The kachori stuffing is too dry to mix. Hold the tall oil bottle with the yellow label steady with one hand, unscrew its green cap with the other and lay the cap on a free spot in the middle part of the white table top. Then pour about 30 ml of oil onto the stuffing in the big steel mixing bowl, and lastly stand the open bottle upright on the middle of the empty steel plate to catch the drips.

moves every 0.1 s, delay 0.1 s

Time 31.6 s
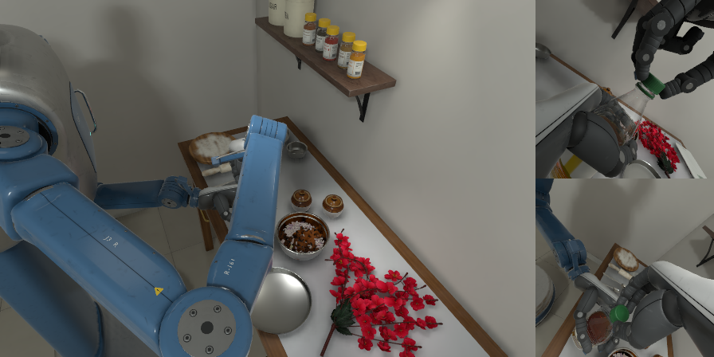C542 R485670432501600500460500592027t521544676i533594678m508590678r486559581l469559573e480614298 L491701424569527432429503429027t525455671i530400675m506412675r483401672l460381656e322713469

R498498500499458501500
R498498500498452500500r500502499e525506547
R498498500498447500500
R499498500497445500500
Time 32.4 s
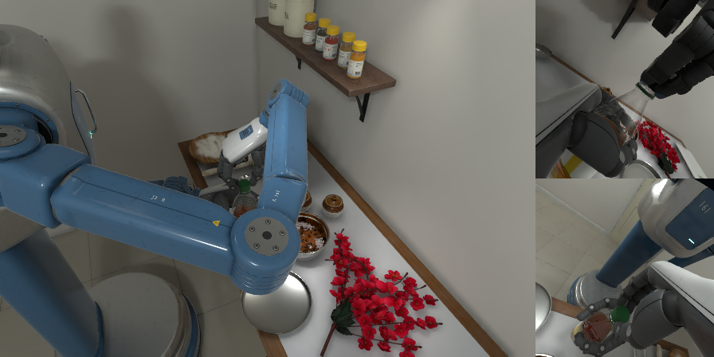C542 R484669433499600503406501467027t519543676i533593678m508590678r486561580l469559572e497618337 L491701424569527433430503429027t526455671i530401675m506413675r483401672l460381656e322713468

R499497499496487499500e505489516
R500497498e503487505
R500496498e502487501
R500497499t505522493e501492500
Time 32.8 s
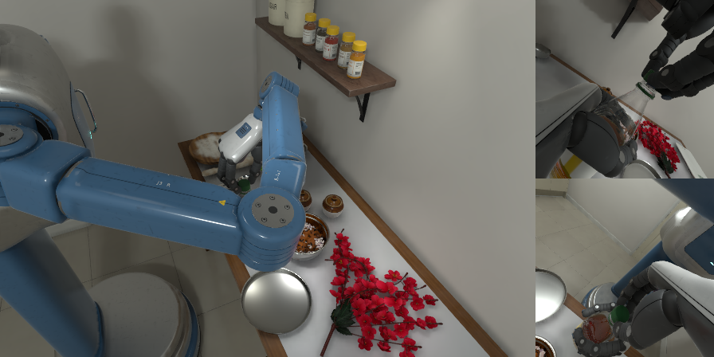C542 R484668433499600500415499447027t520543676i533593678m508589677r486561580l469559572e500614345 L491701424569527432429503429027t526455671i530401675m506413675r483401672l460381656e322712468

Re501495501
hold
R500499499500500499500
hold
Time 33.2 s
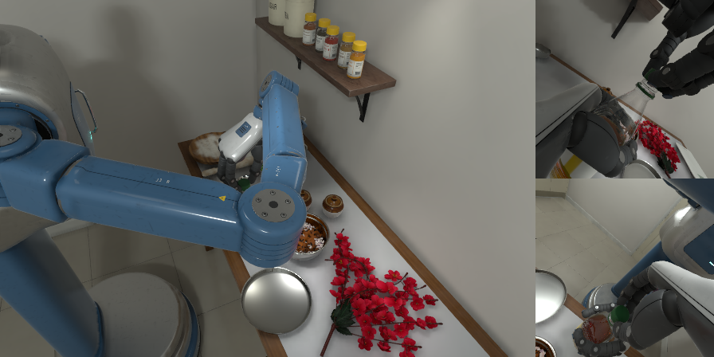C542 R484668433499600500415499448027t520543676i533593678m508589677r486561580l469559572e500612346 L491701424569527432429503429027t526455671i530400675m506413675r483401672l460381656e322713468

hold
R500490499e501489499
R501481500499502499500e503474501
R503478506499505499500e503468503 Le500501506
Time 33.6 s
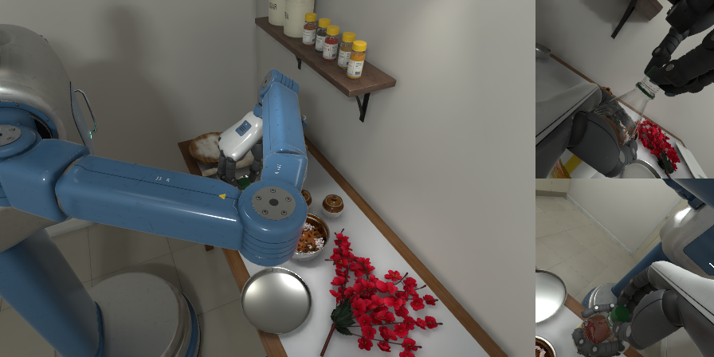C542 R484665433499600500415500447026t521543676i533593678m508589677r486561580l469559572e501610345 L491701425569527432429503429027t526455671i529400675m506413675r483401672l460381656e322712468

R506482513500509500500t503519495i499490498m500492497e503472508
R512489522500513500500t502517495i499491497m500493497r500500499e502484511 Le499498504
R515499527500517500500t501515496i499491498m500494498e502497513
R517502530500519500500t501517495i499490497m500493497 L499508501
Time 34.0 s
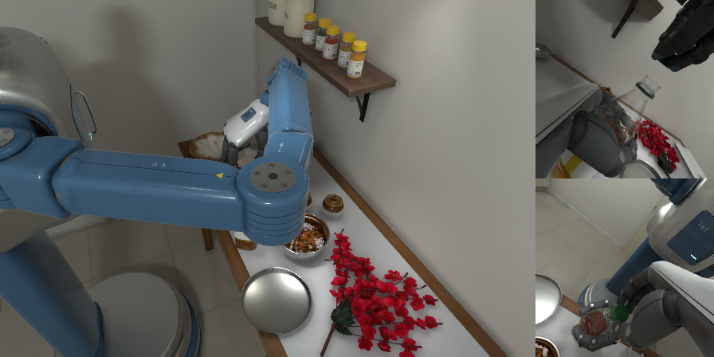C542 R488659439500600499408499461027t523543676i534594678m508589677r486561579l469559572e502599348 L491701425568527432429502430027t525455671i529400675m506412675r483401672l460381656e322714469

R516504530500519499500t501520494i498489497m500492496 L498506501
R516502531501519499500t501521494m500491496 L498504501
R516503530502520499500 L498502501
R516507529502520498500 L498501500
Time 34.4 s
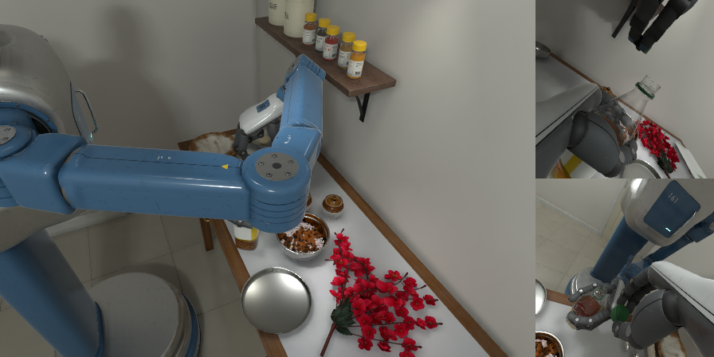C542 R496661452499600498401499488026t522544676i533594678m509589677r486561579l469559572e503600355 L491700425568527432429502430027t525455671i529400675m506412675r483401672l460381656e322713470

R515513528501519498500e501505512 L498499500
R512527524501518498500e500518508 Le502499502
R509541519501516499500e498529504
R505551511502512499500e497530499
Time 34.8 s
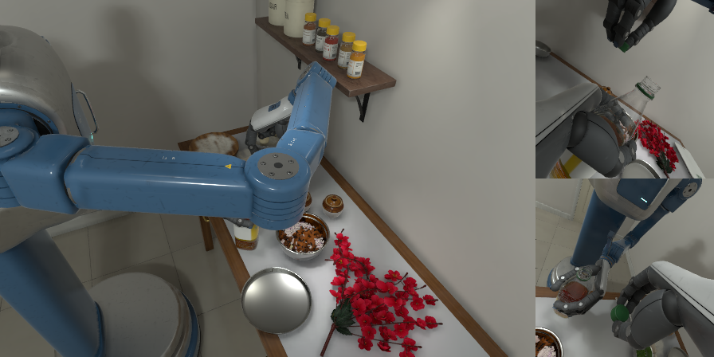C542 R502669463499600498401499515026t522544676i533594678m509589677r486561579l469559572e503604360 L491700425568526431429501430027t524455671i529400675m505412675r483400672l460381656e322713470

R501555504502509498500e496530495
R499556500502507498500e496528495
R499556500501506499500e495527497
R499556500501506499500e495529501
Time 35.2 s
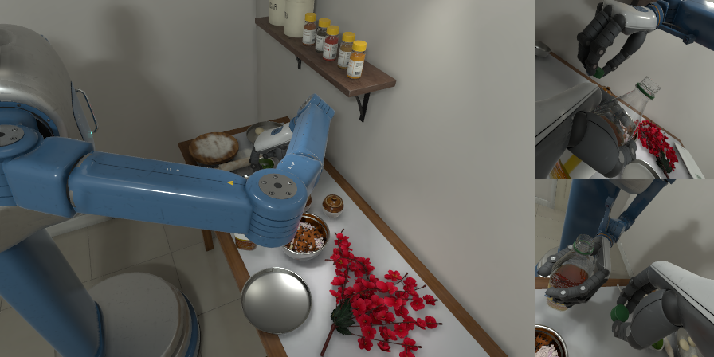C542 R503692464499600499404500528026t522544676i533594678m509589677r486561579l469559572e502615359 L491700425568526431429501430027t524455671i529400675m505412675r483400672l460380655e322713470

R499556500501506499500e494529501 Lt504465488l501502500
R498556499501505499500e493529501
R499553499501505499500e493527503
R498545500501505498500
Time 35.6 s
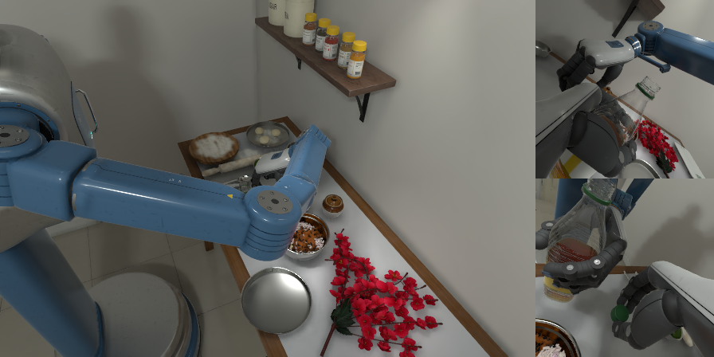C542 R503716464499600499406499535026t522544676i533594678m509589677r486561579l469559572e499626360 L491700425568526431429501430027t524455671i529400675m505412675r483400672l461381655e322713470

R498536500501504498500
R498526500
R499519500501501499500 Lt505464487l500502500
R499514500
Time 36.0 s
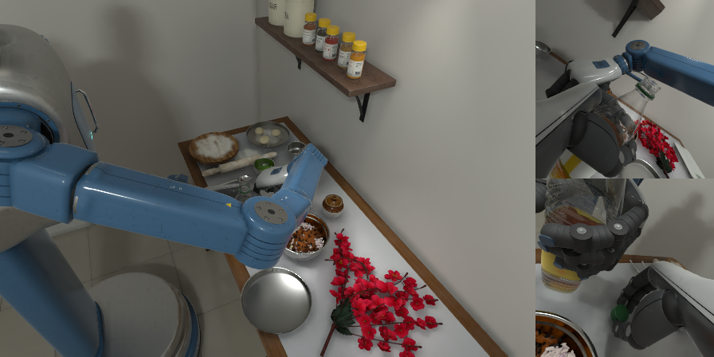C542 R503730464500600499408500540026t522544676i533594678m509589677r486561579l469559572e497635361 L491700425568526431429501430027t524455671i529400675m505412675r483400672l461381655e322713470

R498513499t500514496i499492498m500495498
R499508500 Ll500503500
Rt500510498i500494499m500496499
R499498500t500503499i500498499m500498499
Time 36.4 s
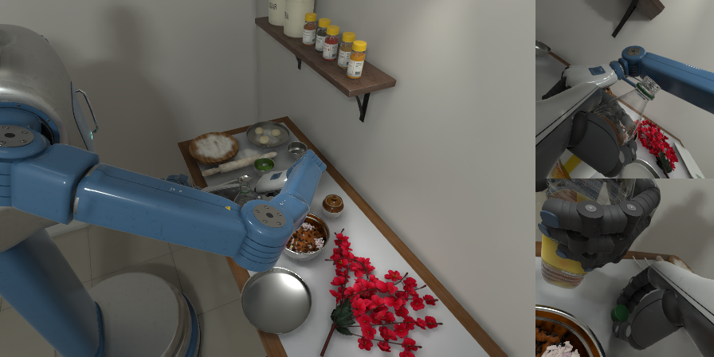C542 R503735464500600500408500540027t521544676i533594678m509590677r486561579l469559572e496638361 L491700425568526431429501430027t524455671i529400675m505412675r483400672l460383655e322713470

Rt501500500i499500500m500499500 Ll500503501
R499497500t501500500i499501500m500500499
R499497501t501500500m500501500e501497504
Ri500501500
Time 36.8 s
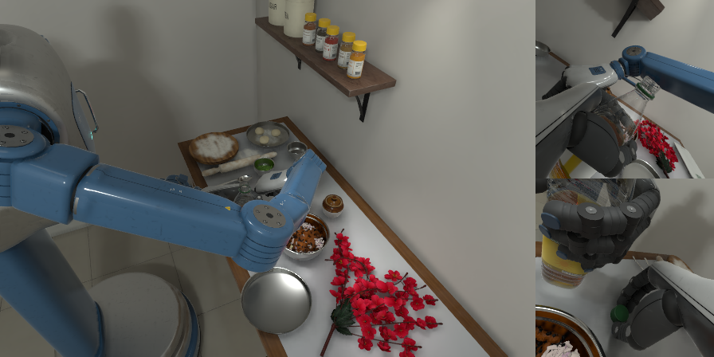C542 R503734464500600500408500540030t522541677i533595678m509591677r486561579l469559572e496638361 L491700425568526431429501430027t525455671i529400675m505412675r483400672l460383655e322713470

Rt500498500i500503500m500503500 Ll500502500
Rt500492500i500507500m500508500r500498503l501498503
Rt499488500i500510500m500512500r500499505l500498505
Rr500496507l501496506
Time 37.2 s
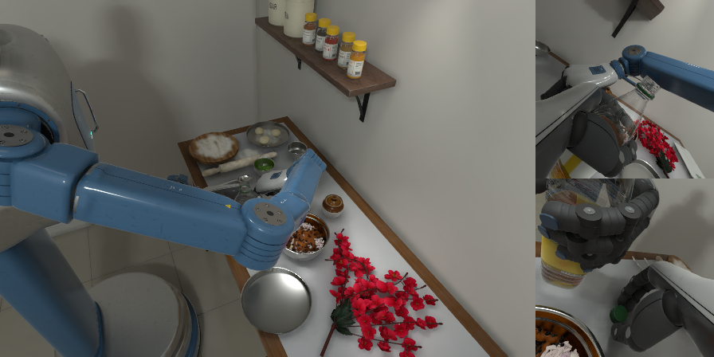C542 R503734464500600500408500540042t522536677i533601678m509597677r486560581l469558574e496637361 L491700425568526431429501430027t525455671i529400675m505412675r483400672l460383655e322713470

Ri501503500r500498508l501498507
Ri501499500r500500505l501500505
R498499499i500498500r500501505l500501504
Rr500500503l500500503
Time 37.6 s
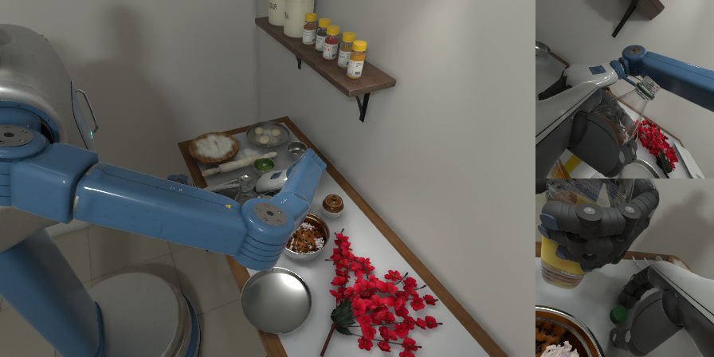C542 R503734464500600500408500540054t521529677i534605678m509604677r486558590l470556582e496637361 L491700425568526431429501430027t525455671i529400675m505412675r483400672l460383655e322713470

hold
Rr500499502
Rl501500501
Lt505464487l499503500
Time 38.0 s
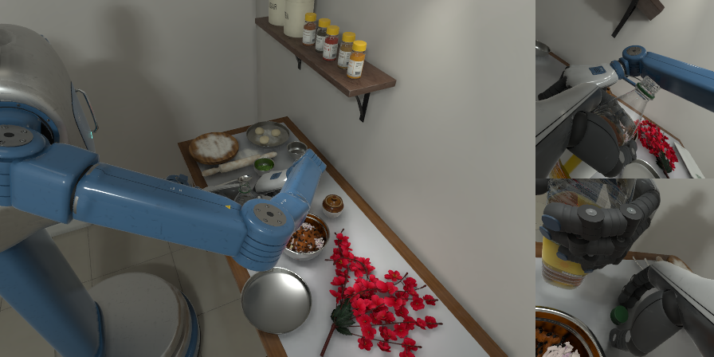C542 R503734464500600500408500540054t521529677i533604678m509604677r486557594l469555584e496637361 L491700425568526431429501430027t525455671i529400675m505412675r483400672l460383655e322713470

hold
R499494501
R499485501 Ll500504501
R499473500
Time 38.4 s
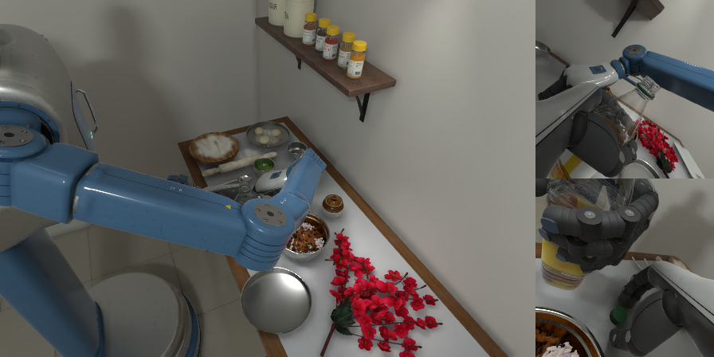C542 R503733464500600500408500540054t521529677i533604678m509604677r486557594l470555585e496636361 L491700425568526431429501430027t525455671i529400675m505412675r483400672l460384655e322713470

R498464500
R498458501e506481496
R499455501e507477498 Ll500502500
R499455500e506479498
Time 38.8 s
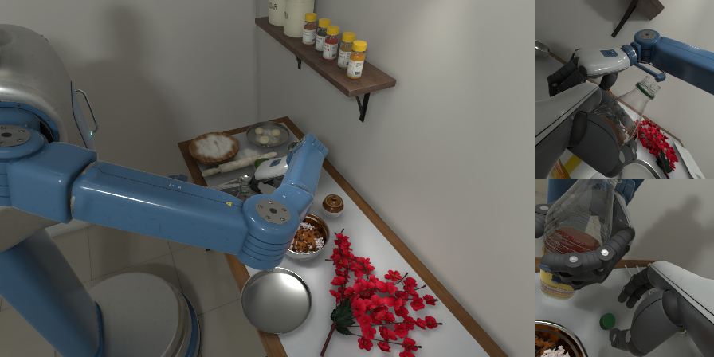C542 R503717464501600500408501540054t521529677i533604678m509604677r486557594l470555585e498630357 L491700425568526431429502430027t525455671i529400675m505412675r483400672l460384655e322713470

R499455500e505481499
R499455500e504481498 Ll500504500
R498454500e504481499
R500457494500501500500e502482490
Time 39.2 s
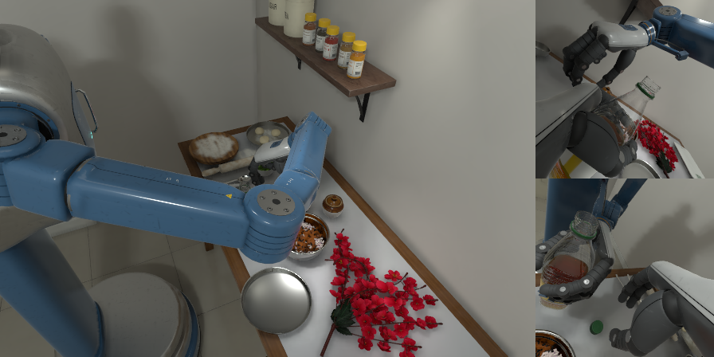C542 R503698464501600500408501540054t521529677i533604678m509604677r486557594l470555585e500620354 L491700425568526431429502430027t525455671i529400675m505412675r483400672l460384655e322713470

R504460484502502498500e500484478
R509468470504504497500e496486462 Ll499505501
R512480458505506495500e491489449
R515488451507507494500e485495441
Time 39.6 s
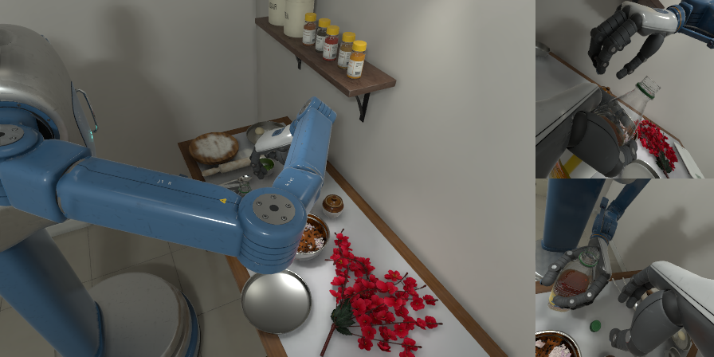C542 R506683455505600504410503544054t521529677i533604678m509604677r486557594l470555585e500613343 L491700425568526431428502430027t525455671i529400675m505412675r483401672l460384655e322713470

R516491449508507494500e480498439
R515492449507506494500e477495441 L498498500l500504500
R515493450507506494500e474495444 L498495501499499501500
R515493450507507493500e471497447 L499491501500499502500
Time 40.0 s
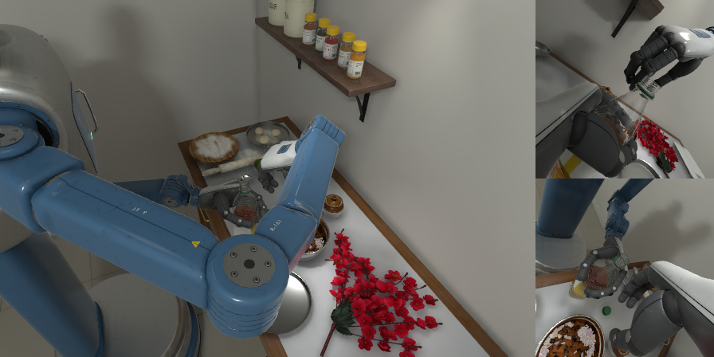C542 R514680434516598514415506553054t521529677i533604678m509604677r486557594l470555585e491610316 L491700425568526431428502430027t525455671i529400675m505412675r483401672l460384655e322713471

R515493450507507493500e467496447 L500486502502498502500
R515493450507507493500e467494453 L502482504504498502500
R515493449507507493500e465493456 L503481507507498502500r500505499l501505501
R515494450507507493500e462493458 L505482509509497503500e519501505
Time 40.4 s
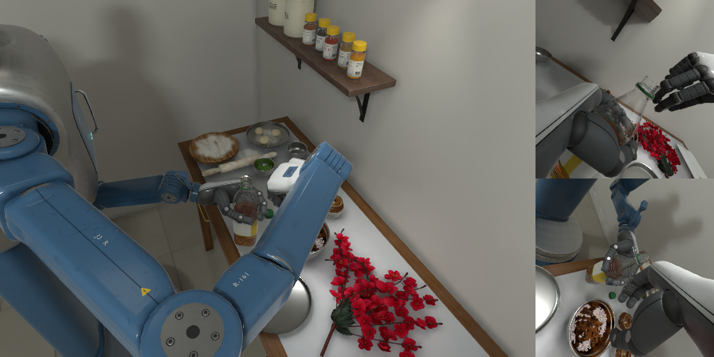C542 R522677413529593523423509563054t521529677i533604678m509604677r486557594l470555585e477607293 L492696426569530434430502429027t526455671i529400675m505413675r483401672l459385655e323713469

R515493450507507493500e461492461 L506483511512497504500e525502513
R515493450508507493500e460491464 L508486513514496504500r500505499l501503500e531503520
R515494450508507492500 L510488515516495505500e536502524
R515494450508508492500 L512493517517495506500e540500529
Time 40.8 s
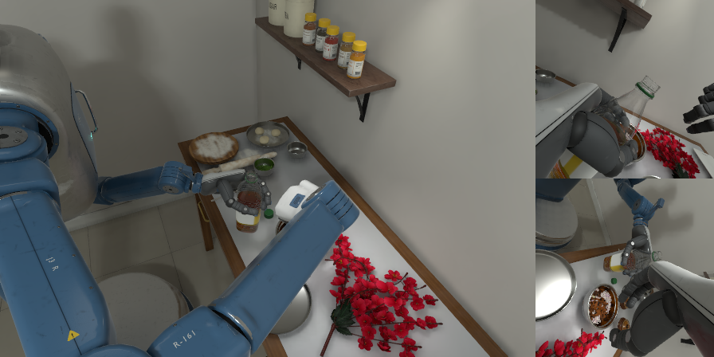C542 R529674391541586530430508571054t521529677i533604678m509604677r486557594l470555585e459603275 L495691431571543444434512426027t526455671i528400675m505413675r482402672l460385655e331714473

R515494450508508492500 L513497518518495506500e544498537
R515494451508508491500 L513501518519495506500e546495540
R515494451508508491500 L513502518519495506500e542494528
R515494450509509491500 L513502518519495506500e535494512
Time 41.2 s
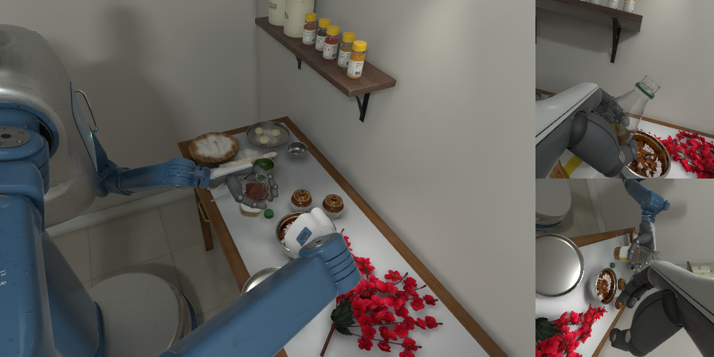C542 R537671370555576534440507580054t521529677i533604678m509604677r486557594l470555585e442598263 L501692439571560463439526425027t526455671i528400675m505413675r482402672l460385655e347713487

R515495449509509491500 L512504517519495506500e530495502
R514495452508508491500 L512504515519495506500e528494498
R513495457508507492500 L512506514519495507500t502463487e527494497
R511495466506506493500 L511508514519494507500e526493496
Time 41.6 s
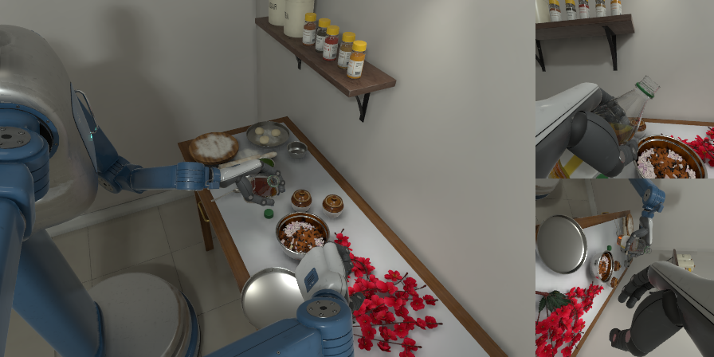C542 R544669349568564536451503587054t521529677i533604678m509604677r486557594l470555585e428593257 L507696447568572486442540429027t526455671i528400675m505413675r482402672l460386655e358711490

R507497475504505495500 L511509514519494507500
R504497485502503497500 L511510513519495506500
R500498495501501498500e499505499 L510510512519495506500
L509511511518495506500e526492501
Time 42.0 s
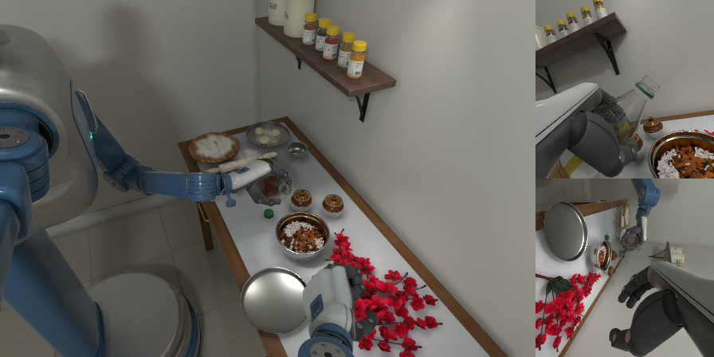C542 R548667339574558536456500590054t521529677i533604678m509604677r486557594l470555585e422592255 L512701454562578512444554437027t526455671i528400675m505413675r482402672l460386655e367709489

L509511510517495506500e530489510
L508510510515495506500e529488510
L506509509513496506500t501463486r500505499e522491503
L504507506511497505500e517493500
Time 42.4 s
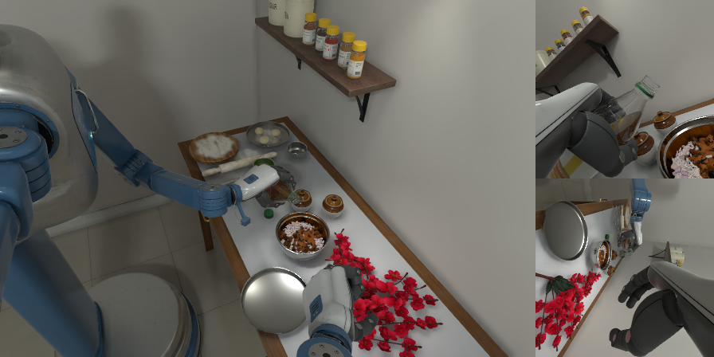C542 R548668339574557535456500590054t521529677i533604678m509604677r486557594l470555585e421593254 L516707459555576534445564446027t526455671i528400675m505413675r482402672l460386655e377705492

R498498500 L503505505508498504500e516493502
L502501504506499503500e516492505
L501500503504499503500t501461486i500521497m501514497r501506499l501504500e515492506
hold
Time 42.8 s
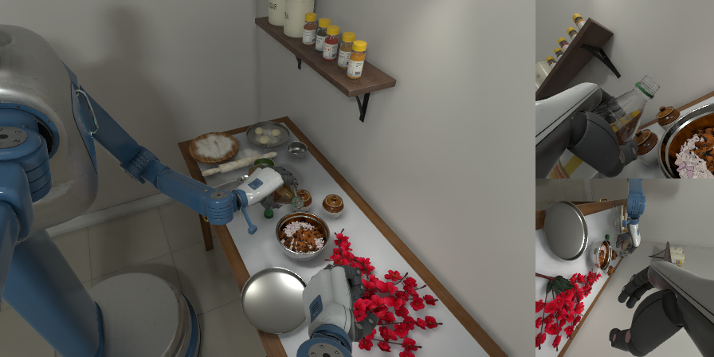C542 R548668339574557536456500590054t521529677i533604678m509604677r486557594l470555585e421593255 L518710462552574543445567451027t526455671i528400675m505413675r482402672l460386655e382703494

L499498500502500502500
Lt501459485i501522496m501515495r500506499l501504500
L498497500501500502500
hold
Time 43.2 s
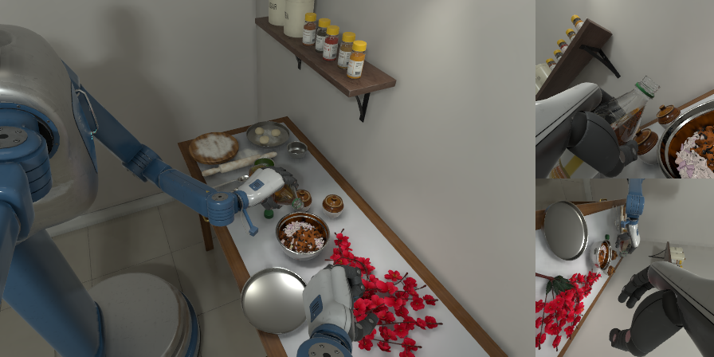C542 R548668339574557536456500590054t521529677i533604678m509604677r486557594l470555585e421593255 L518710462551574545444568452027t526456672i529402675m506414677r483403672l460387655e384702495

L498497500501500502500r500507498l501505500
hold
hold
hold
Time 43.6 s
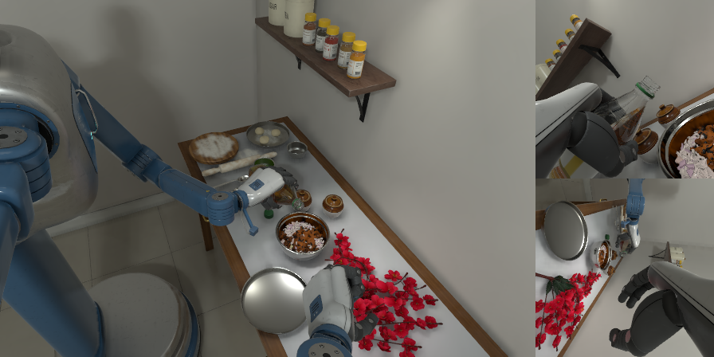C542 R548668339574557536456500590054t521529677i533604678m509604677r486557594l470555585e421593255 L518710462550574545444567452026t526456672i529403675m506415677r483403672l461388655e384702495

hold
R498497501
hold
hold
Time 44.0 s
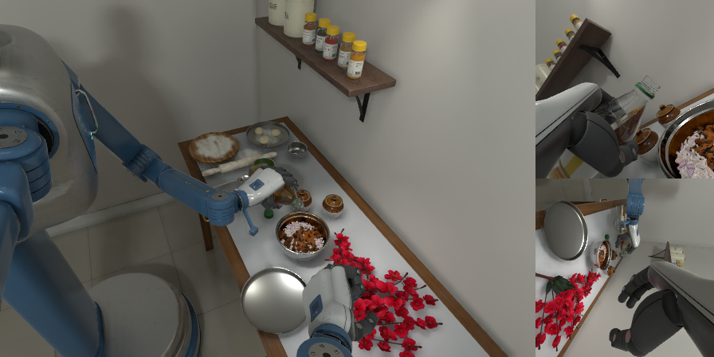C542 R548667339574557536456500590054t521529677i533604678m509604677r486557594l470555585e421593255 L518710462550574545444567452026t526456672i529403675m506415677r483403672l461388655e384702495

hold
hold
L499496500502500502500
L499495500
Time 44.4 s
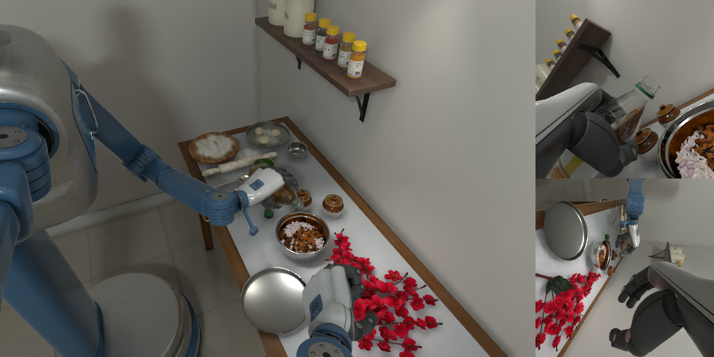C542 R548667339574557536456500590054t521529677i533604678m509604677r486557594l470555585e421593254 L518710462550574545444567452026t526456672i529403675m506415677r483403672l461388655e384702495

L499494499503500503500
L499494499503500503500
L499494498503500503500
L499495499503500503500e508496500
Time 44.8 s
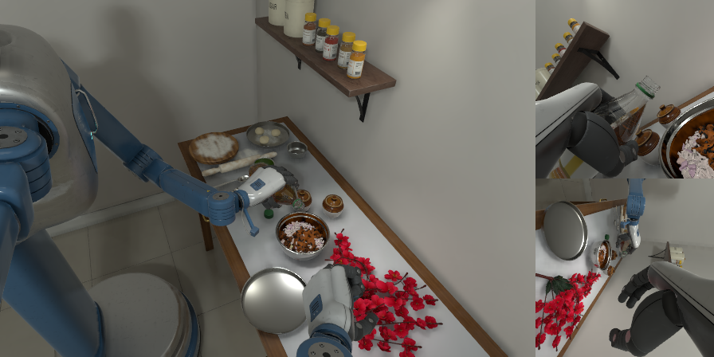C542 R548667339574557536456500590054t521529677i533604678m509604677r486557594l470555585e421593254 L518709462548574547442567454026t526456672i529403675m506415677r483403672l461388655e385701494

L499494498503500502500e511494503
L499494499503500502500e512493505
L499495499503500503500e513492505
L500495499503500503500e512492505
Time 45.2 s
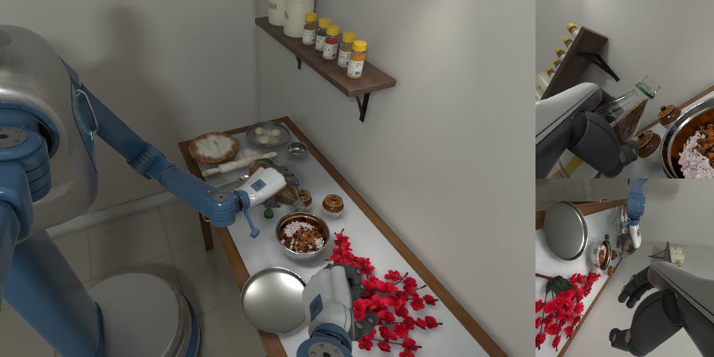C542 R548667339574557536456500590054t521529677i533604678m509604677r486557594l470555585e421593254 L518708461547573550441568456026t526456672i529403675m506415677r483403672l461388655e388699496

Le509494502
L499496500501500502500
L498496500501500502500
L498495499
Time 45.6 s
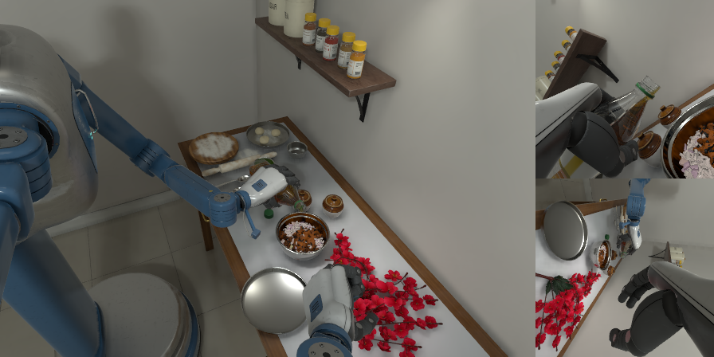C542 R548667339574557536456500590054t521529677i533604678m509604677r486557594l470555585e421593254 L519708461546572551440568458026t526456672i529403675m506415677r483403672l461388655e391697498

hold
hold
hold
hold
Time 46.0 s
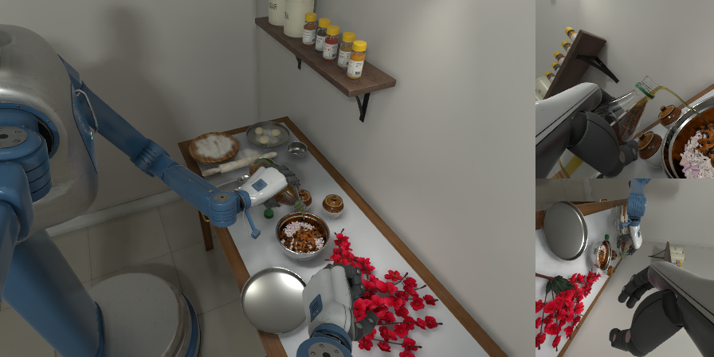C542 R548667339574557536456500590054t521529677i533604678m509604677r486557594l470555585e421593254 L519707461546572551440568458026t526456672i529403675m506415677r483403672l461388655e391697497

hold
hold
hold
hold
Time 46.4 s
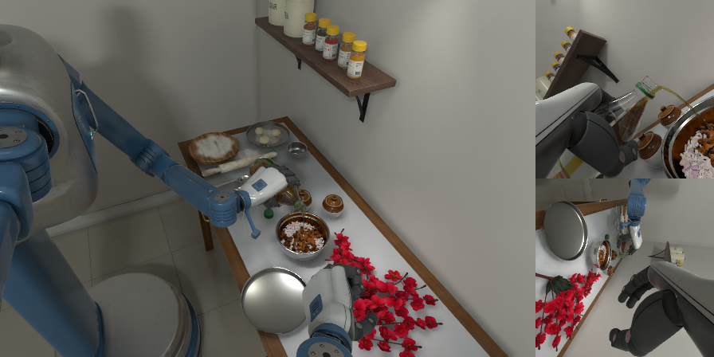C542 R548667339574557536456500590054t521529677i533604678m509604677r486557594l470555585e421593254 L519707461546573551440568458026t526456672i529403675m506415677r483403672l461388655e391697497

hold
hold
hold
hold
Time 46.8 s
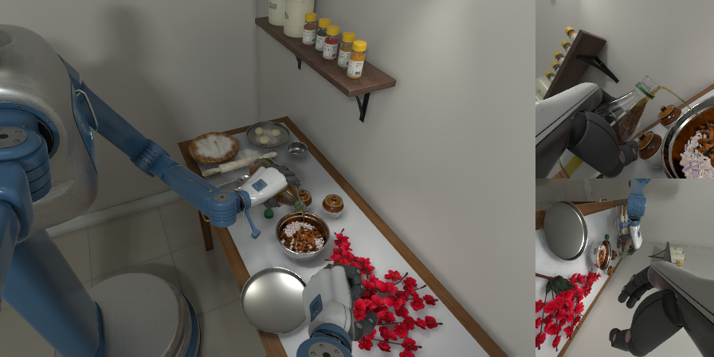C542 R548667339574557536456500590054t521529677i533604678m509604677r486557594l470555585e421593254 L519707461546573551440568458026t526456672i529403675m506415677r483403672l461388655e391697497

hold
hold
hold
hold
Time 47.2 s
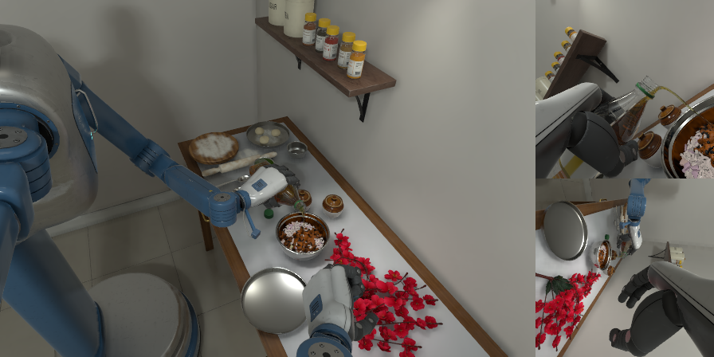C542 R548667339574557536456500590054t521529677i533604678m509604677r486557594l470555585e421593254 L519707461546573551440568458026t526456672i529403675m506415677r483403672l461388655e391697497

hold
hold
hold
hold
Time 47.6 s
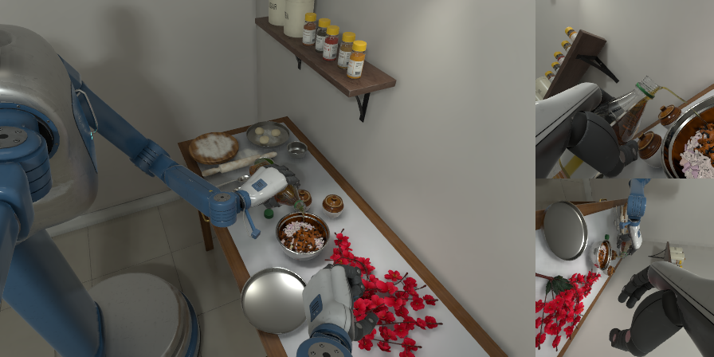C542 R548667339574557536456500590054t521529677i533604678m509604677r486557594l470555585e421593254 L519707461546573551440568458026t526456672i529403675m506415677r483403672l461388655e391697497

hold
hold
hold
hold
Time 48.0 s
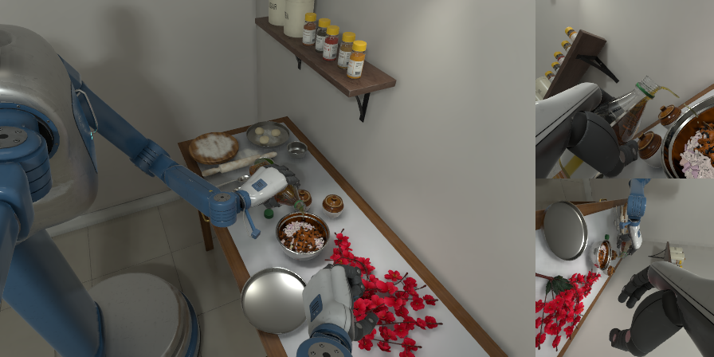C542 R548667339574557536456500590054t521529677i533604678m509604677r486557594l470555585e421593254 L519707461546573551440568458026t526456672i529403675m506415677r483403672l461388655e391697497

hold
hold
hold
hold
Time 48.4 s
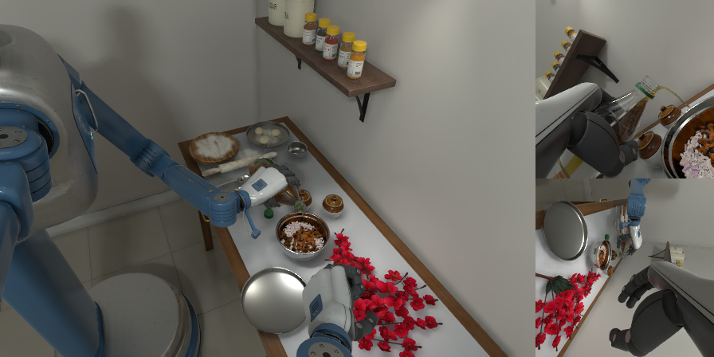C542 R548667339574557536456500590054t521529677i533604678m509604677r486557594l470555585e421593254 L519707461546573551440568458026t526456672i529403675m506415677r483403672l461388655e391697497

hold
hold
hold
hold
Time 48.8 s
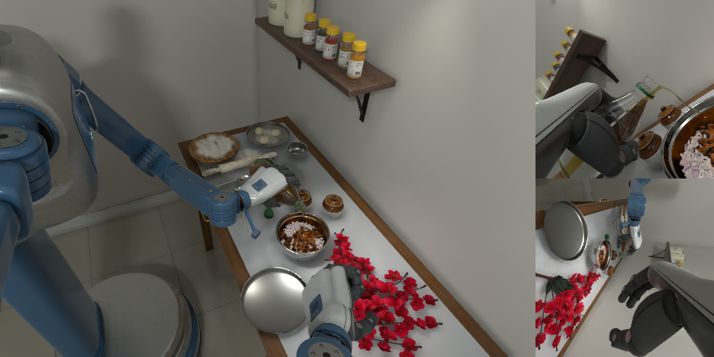C542 R548667339574557536456500590054t521529677i533604678m509604677r486557594l470555585e421593254 L519707461546573551440568458026t526456672i529403675m506415677r483403672l461388655e391697497

hold
hold
hold
hold
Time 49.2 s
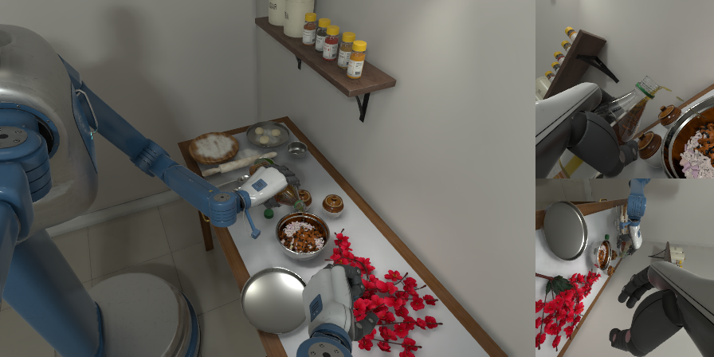C542 R548667339574557536456500590054t521529677i533604678m509604677r486557594l470555585e421593254 L519707461546573551440568458026t526456672i529403675m506415677r483403672l461388655e391697497

hold
L499498500499500500500
L499499500496500498500
L499498499494500497500
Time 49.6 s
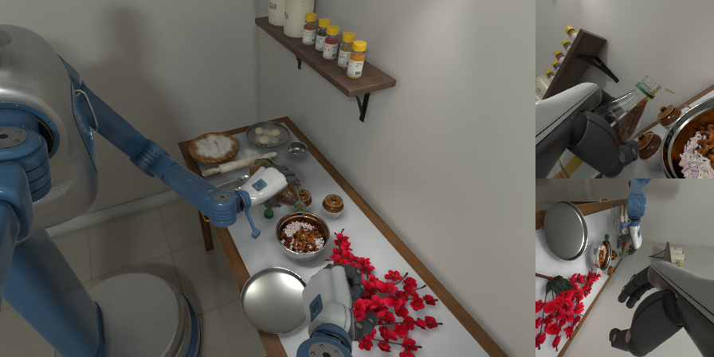C542 R548667339574557536456500590054t521529677i533604678m509604677r486557594l470555585e421593254 L519707461547573550441568456026t526456672i529403675m506415677r483403672l461388655e391697497

L499496499493500496500
L499494498492500495500
L499491497491500495500
L498484493490502497500e500500499
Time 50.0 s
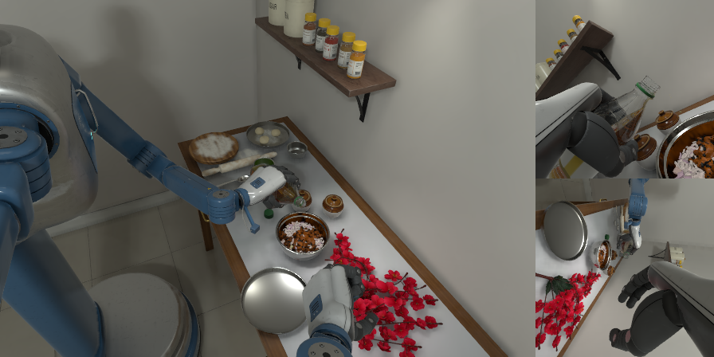C542 R548667339574557536456500590054t521529677i533604678m509604677r486557594l470555585e421593254 L520707459553575541446566448026t526456672i529403675m506415677r483403672l461388655e389699497

L498476490490503498500e501499500
L497470486488505498500e501500499
L496467484486506497500e500501497
L496466483486506497500e500501496
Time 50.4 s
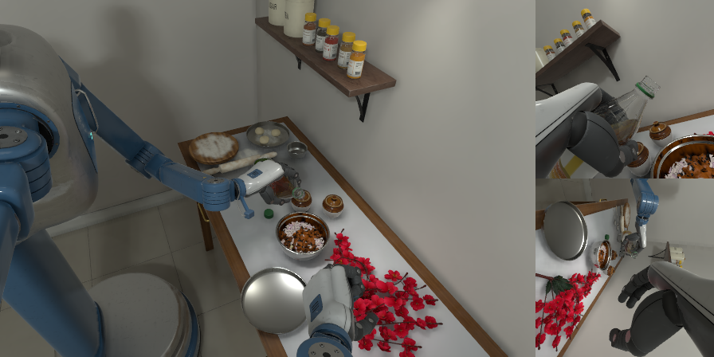C542 R548667339574557536456500590054t521529677i533604678m509604677r486557594l470555585e421593254 L519698454559578523446558440026t526456672i529403675m506415677r483403672l461388655e387700497

L496467482485506497500e501500495
L496470480485506497500e500501493
L496474477485506497500e499502491
L496478475485506497500e502500495
